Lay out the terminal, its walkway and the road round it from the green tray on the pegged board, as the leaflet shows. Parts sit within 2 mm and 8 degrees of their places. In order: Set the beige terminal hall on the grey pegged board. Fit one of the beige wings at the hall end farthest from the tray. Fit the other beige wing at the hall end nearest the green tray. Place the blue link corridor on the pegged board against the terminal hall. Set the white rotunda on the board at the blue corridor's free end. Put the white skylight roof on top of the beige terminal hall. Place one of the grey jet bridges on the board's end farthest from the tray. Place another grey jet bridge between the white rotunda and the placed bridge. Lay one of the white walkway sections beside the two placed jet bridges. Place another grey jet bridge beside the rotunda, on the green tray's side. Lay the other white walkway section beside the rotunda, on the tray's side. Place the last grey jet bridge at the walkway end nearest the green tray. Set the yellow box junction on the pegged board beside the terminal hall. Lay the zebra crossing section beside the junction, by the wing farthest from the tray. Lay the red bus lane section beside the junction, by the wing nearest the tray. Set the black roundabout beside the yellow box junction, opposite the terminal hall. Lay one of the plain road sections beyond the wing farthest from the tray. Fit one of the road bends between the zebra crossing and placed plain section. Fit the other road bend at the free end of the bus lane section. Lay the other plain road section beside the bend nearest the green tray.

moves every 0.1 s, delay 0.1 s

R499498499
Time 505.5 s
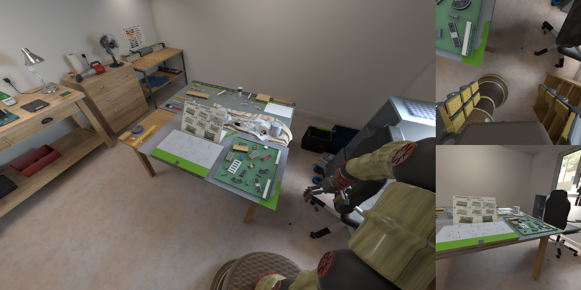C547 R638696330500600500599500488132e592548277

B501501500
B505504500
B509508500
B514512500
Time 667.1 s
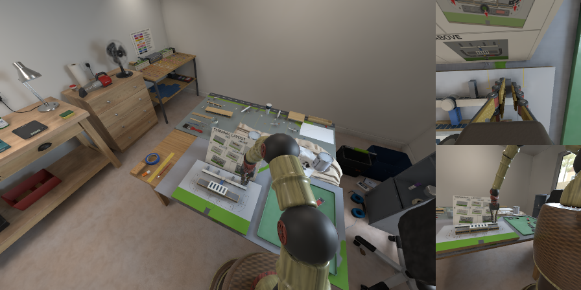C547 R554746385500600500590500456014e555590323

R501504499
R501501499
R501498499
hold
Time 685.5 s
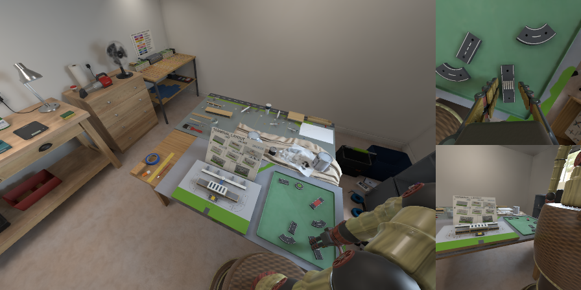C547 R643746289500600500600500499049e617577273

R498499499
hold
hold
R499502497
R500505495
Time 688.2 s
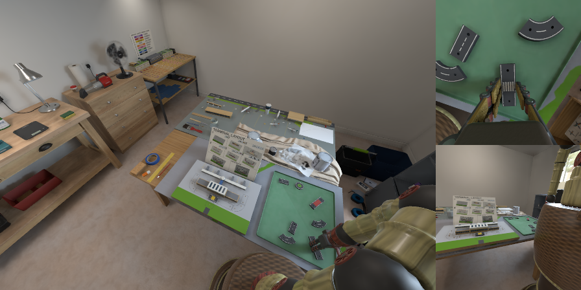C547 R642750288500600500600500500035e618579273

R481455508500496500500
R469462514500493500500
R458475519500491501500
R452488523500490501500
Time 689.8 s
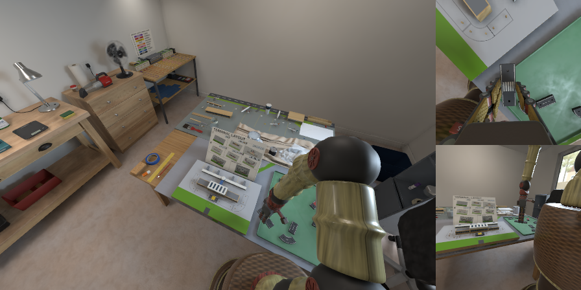C547 R572730322501600499587499549035e565561291

R449499524500489501500
R449498525500489501500
R449499525500489502500
R449499524501490502500
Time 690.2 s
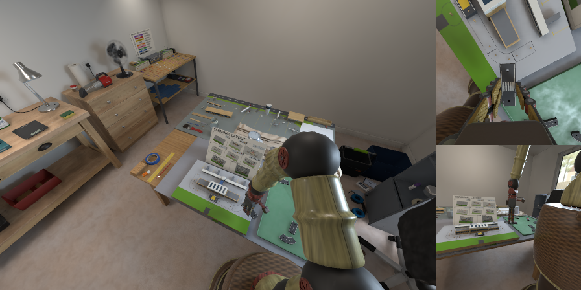C547 R550730333502600499578499563035e552563296

R449499524501490502500
R448498524500489501500
R448498524500489501500
R449499525500489501500
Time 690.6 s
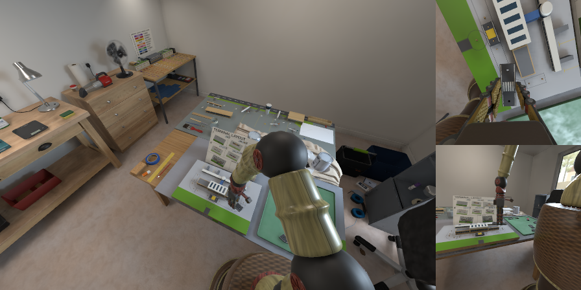C547 R529730343501600500568499574035e539566299

R450499524500490502500
R449498525501490502500
R449499524501489501500
R449499524500490501500
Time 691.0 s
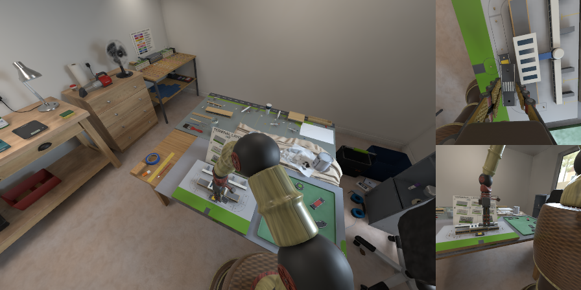C547 R507730354501600500556500583035e528571303

R450500523500491501500
R455504522501494501500
R463510518501497501500
R477517510
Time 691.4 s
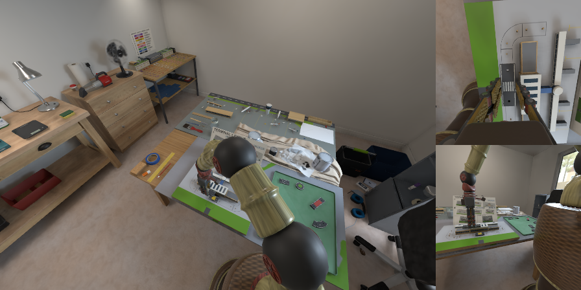C547 R486731364501600500545500589035e517578307

R489523504
R498524500
R501520500
R502511499
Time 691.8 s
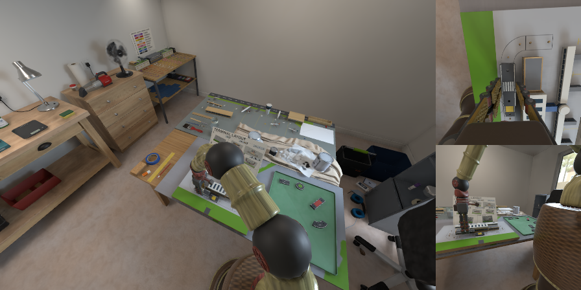C547 R480741367501600500544500590035e512587311

hold
R501498499
hold
hold
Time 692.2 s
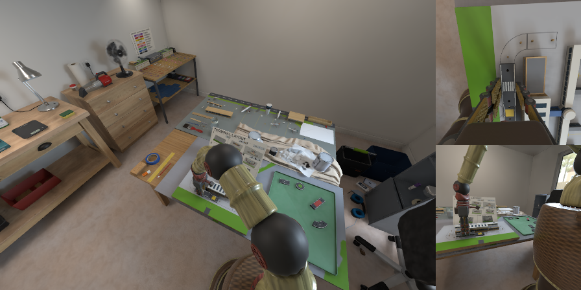C547 R480744367500600500544500590035e512589312

hold
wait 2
R502497498
hold
R502498499
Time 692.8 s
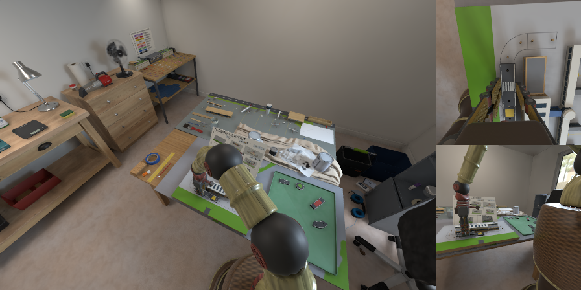C547 R480744367500600500544500590035e512589312

hold
hold
hold
R501499498
hold
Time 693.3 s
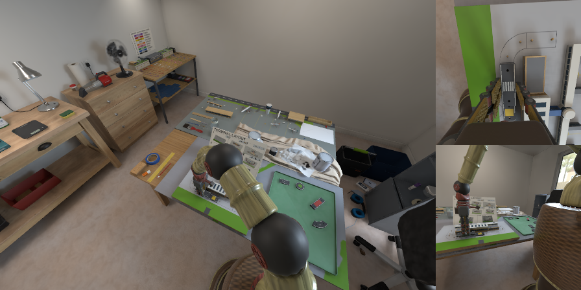C547 R480744367500600500544500590035e512589312

R500500499
R500500499
R501501499
R501501499
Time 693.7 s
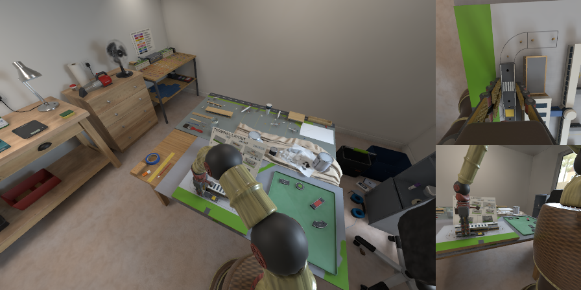C547 R480745367500600500544500590035e512590312

R501502499
R501502499
R501502499
R501502499
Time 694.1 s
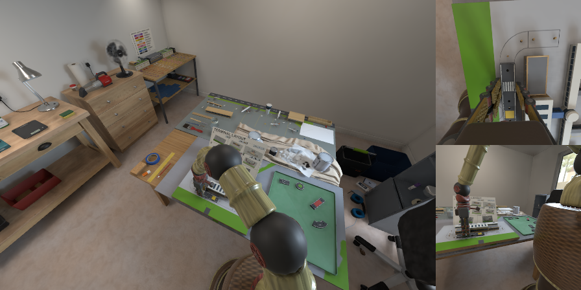C547 R480746367500600500544500590035e511591313

R501503499
hold
R501500499
R501499499500500500500
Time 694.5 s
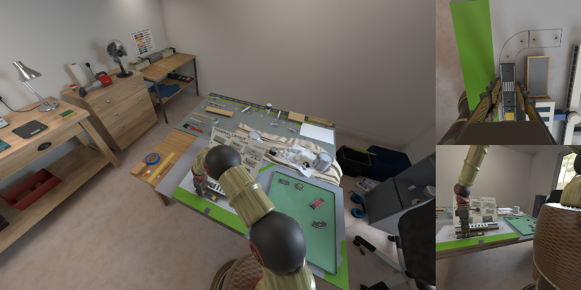C547 R480747367500600500544500590035e511592313

hold
hold
R501499499500500500510
R501499499500500500506
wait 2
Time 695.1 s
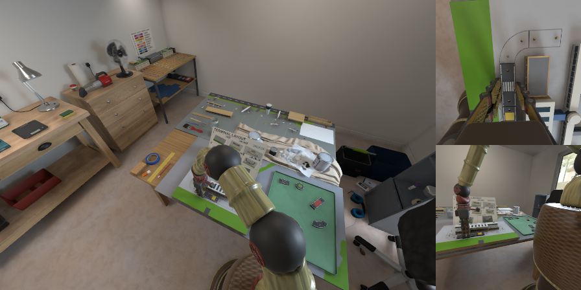C547 R480747367500600500544500590037e511592313

hold
hold
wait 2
R501486499
R501473499
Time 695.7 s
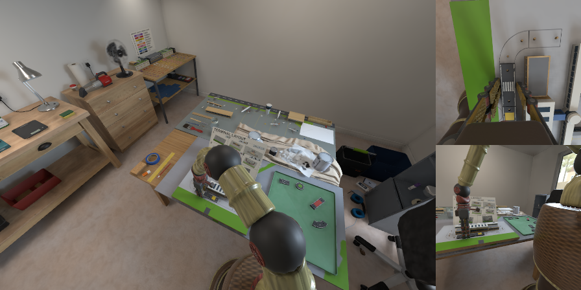C547 R480747367500600500544500590041e511592313

R501464500
R505466498500500500508
R516473498500501500500
R529481497499503500500
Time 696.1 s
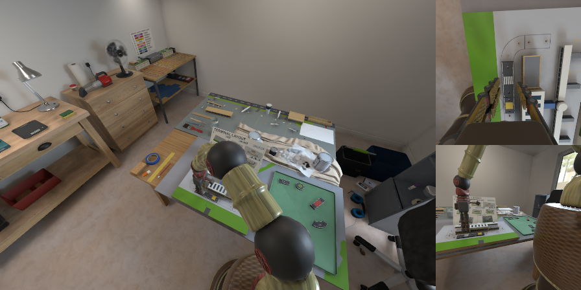C547 R481735366500600500544500590041e514583309

R543489496499508500500
R552494495500512499500
R556497494500515499500
R555498494500518500500
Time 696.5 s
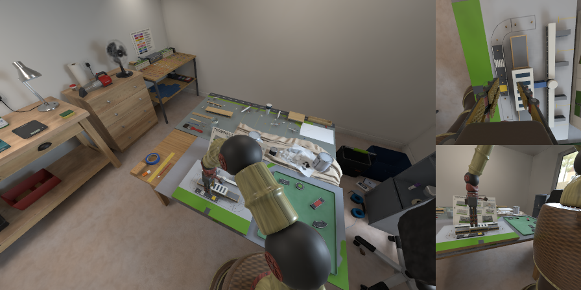C547 R497730365500600500553500585048e523576308

R554498495500519500500
R555499494500518499500
R555499495500518499500
R555498495500518499500
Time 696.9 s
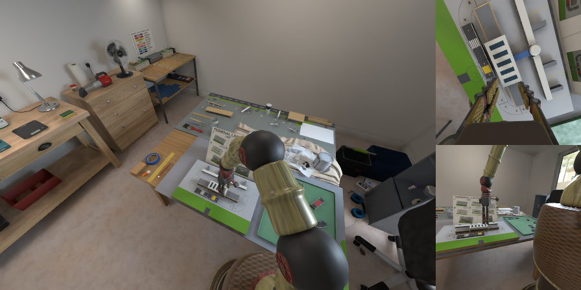C547 R520730363499600500573501568049e536573308

R555498495500519499500
R555499494500519499500
R555499495500518499500
R555498495500518499500
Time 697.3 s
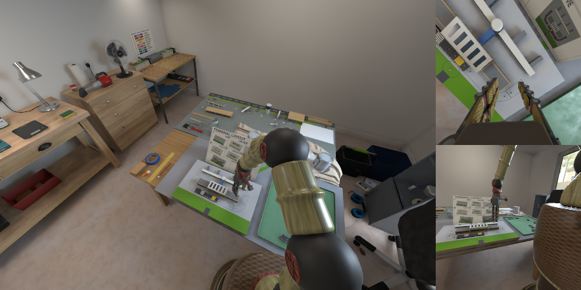C547 R543730362499600500589501545049e549571307

R555498495500518499500
R555498495500518499500
R555499496500519499500
R555498496500519499500
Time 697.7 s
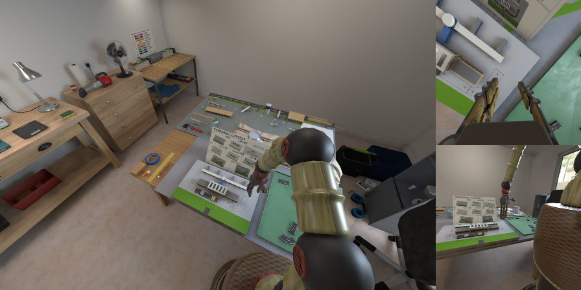C547 R566730359499600500598501520049e562570307

R555498496500518499500
R555498496500518499500
R555499495500519499500
R556499495500519499500
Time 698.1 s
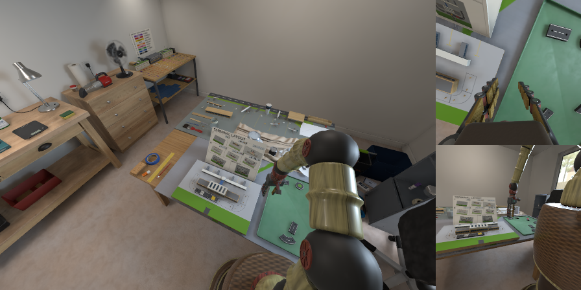C547 R589730358499600500600501493049e575571305

R555498496500518499500
R555498496500518499500
R555499496500518499500
R555499496500519498500
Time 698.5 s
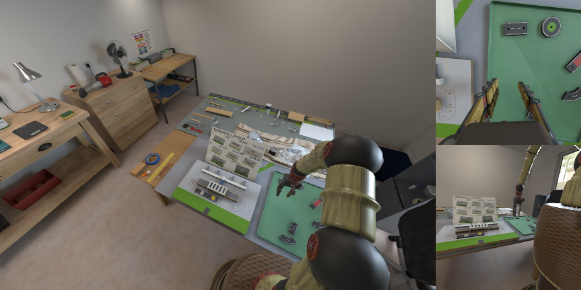C547 R612730356499600500594501466049e588573303

R554499495499519498500
R554498496500518499500
R554498496500518499500
R554498495500518499500
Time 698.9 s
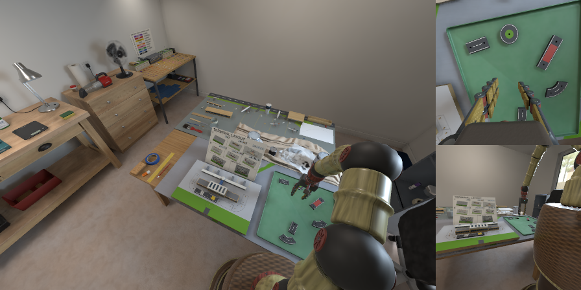C547 R636731354499600500581501442049e601577301

R554498496500518499500
R553500496500518499500
R550508496500516499500
R544517496500514499500
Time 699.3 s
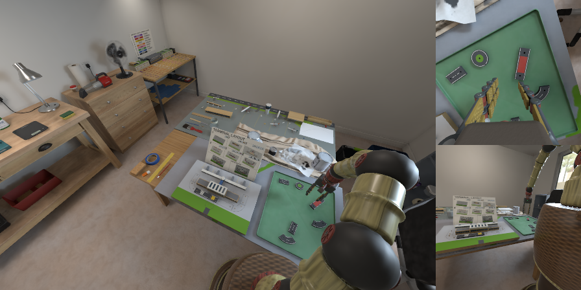C547 R659731352499600500563501422049e613583299

R532526497500509499500
R519530498500505498500
R508526499
R502516500
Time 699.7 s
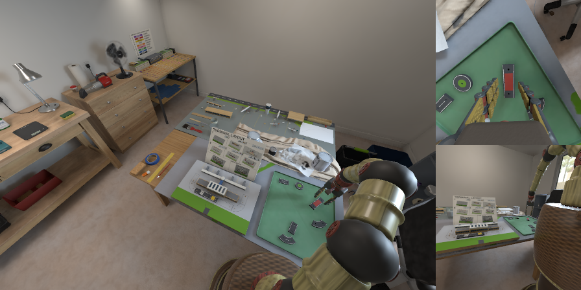C547 R673742351499600500550500414049e622596300

R499507499
R498501499
hold
hold
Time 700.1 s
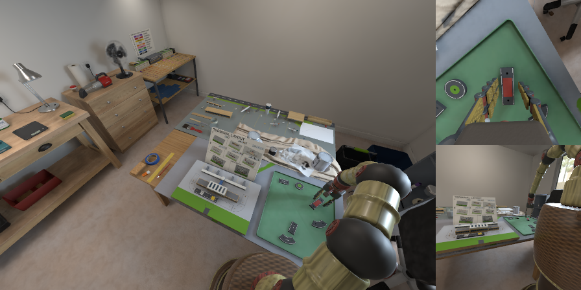C547 R674747351500600500550500413049e623599301

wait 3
R498498499
R497498499
hold
hold
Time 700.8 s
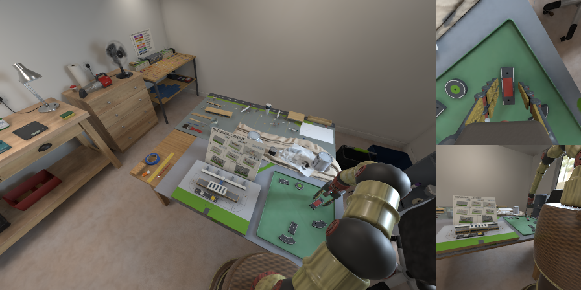C547 R674747351500600500550500414049e623599301

hold
R498503499
R497508499
R497509499
R499505500500501500500
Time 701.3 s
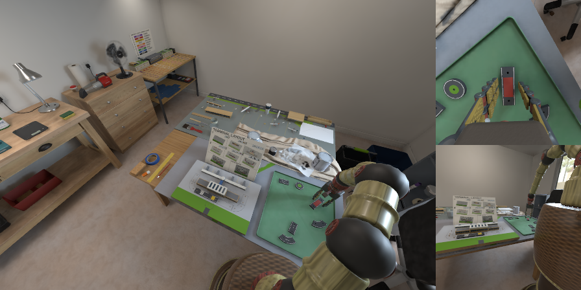C547 R673749351500600500550500414049e623600301

R499503499
R499503499
R499502499
hold
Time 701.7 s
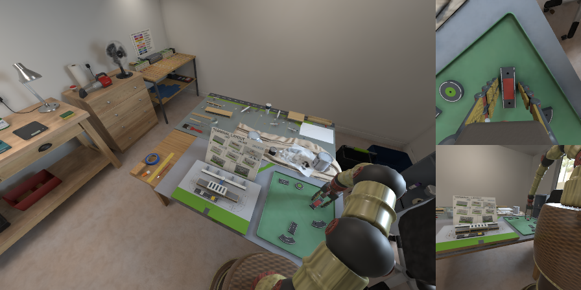C547 R673752351500600500549500413049e624603302

hold
R499498499500500500477
hold
hold
hold
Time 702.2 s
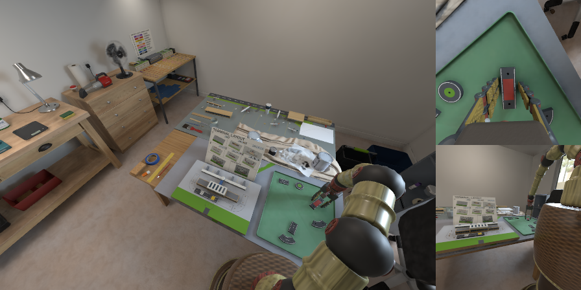C547 R673752351500600500549500413047e624603302

hold
hold
hold
hold
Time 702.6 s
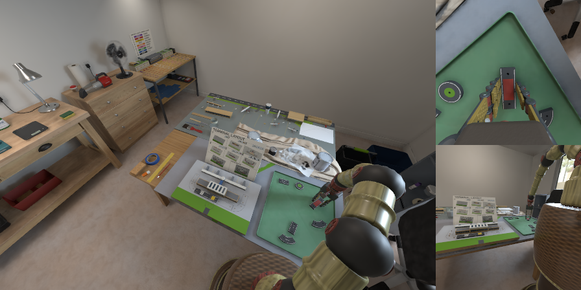C547 R673752351500600500549500413035e624603302

hold
hold
R499484499
R497469499
R490456499501502500500
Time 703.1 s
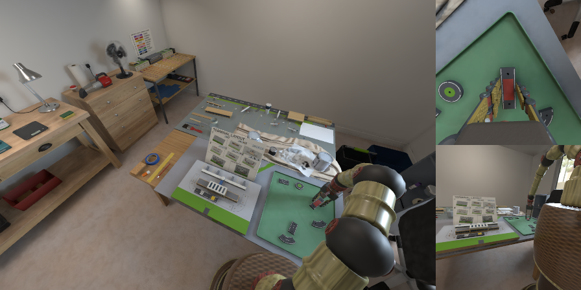C547 R673751351500600499549500413035e623602301

R478455498500505500500
R466462499500508500500
R454474499499509501500
R447487498499510501500
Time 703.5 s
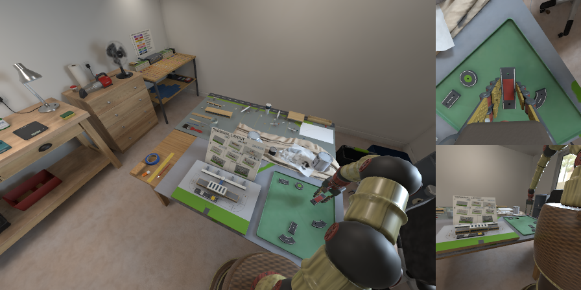C547 R665733351501600501544500410035e615586298

R444495498499510501500
R443499497500510501500
R444499497500511501500
R444498497500511501500
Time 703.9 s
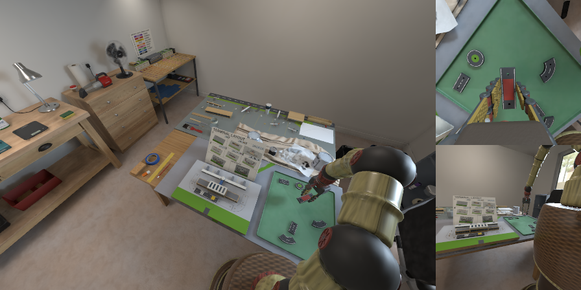C547 R643730350500600500530500405035e604577299

R443498497500510501500
R443498498500510500500
R443499498500510500500
R444499498500510501500
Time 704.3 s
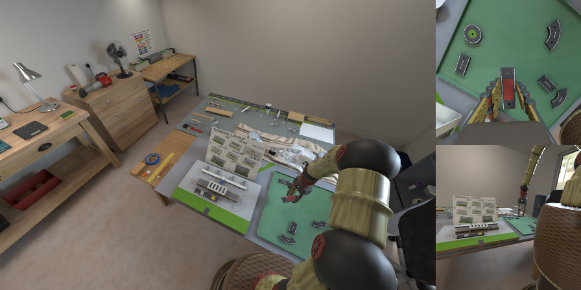C547 R619730350501600500515500401035e591572300

R444499497500511501500
R444498497500511501500
R444498497500510501500
R444499497501510501500
